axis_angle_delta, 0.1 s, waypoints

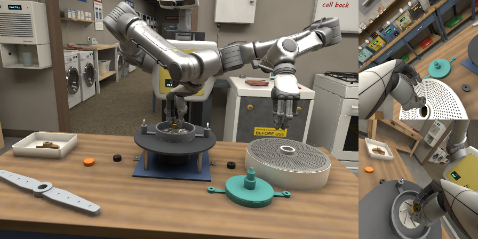R 552 6 962, -1 0 -100, -83 -56 1, 19, tips 16 32 134, 26 67 135, 7 68 135, -11 47 60. L 581 325 993, 0 0 -100, -100 0 0, 39, tips 14 -23 134, 26 -78 135, 7 -78 135, -11 -43 71. Base. Camera 1382 57 1245, -95 -5 -31, -6 100 4

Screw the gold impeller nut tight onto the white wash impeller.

right position: 0.0 0.0 -0.1; rotation: 0.01 -0.01 -1.00 40.5; gripper: 0.4; thumb: 0.1 2.0 -0.6; index: -0.2 -1.0 -0.3; middle: 0.0 -1.0 -0.4; ring: 0.0 -0.1 0.0
left position: 0.0 0.1 0.0; rotation: 0.65 0.03 0.76 0.2; gripper: 3.9; thumb: 0.0 0.0 0.0; index: 0.1 0.1 0.0; middle: 0.0 0.0 0.0; ring: 0.0 0.0 0.0
base: 0.0 0.0 0.0
